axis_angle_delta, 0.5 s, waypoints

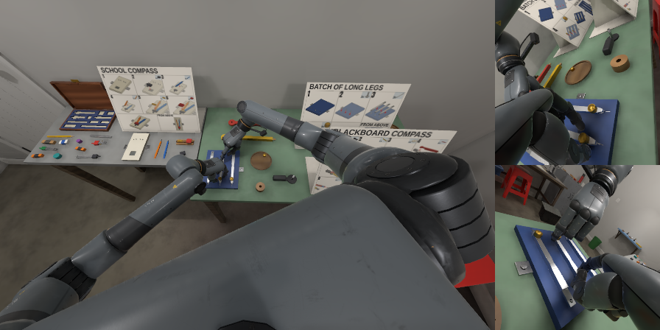R 542 -135 20, -2 15 -99, -14 98 15, 0, tips 35 77 94, 30 110 121, 6 40 65, -13 38 59. L 432 -33 38, 0 1 -100, -34 94 1, 11, tips 17 -27 124, 25 -65 125, 6 -44 75, -13 -41 67. Base. Head -24 61. Camera 109 -26 696, 44 -19 -88, -40 -92 0

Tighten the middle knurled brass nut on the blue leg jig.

right position: 0.0 -0.1 -0.3; rotation: -0.85 0.52 0.04 0.6; thumb: 0.0 0.0 0.0; index: 0.1 -0.4 0.2; middle: 0.0 -0.1 0.0; ring: 0.0 0.0 0.0
left position: 0.1 0.0 -0.5; rotation: -0.54 -0.76 0.36 0.1; gripper: 0.5; thumb: 0.0 -0.5 0.0; index: 0.0 0.5 0.0; middle: 0.0 0.0 0.0; ring: 0.0 0.0 -0.1
base: 0.0 0.0 0.0
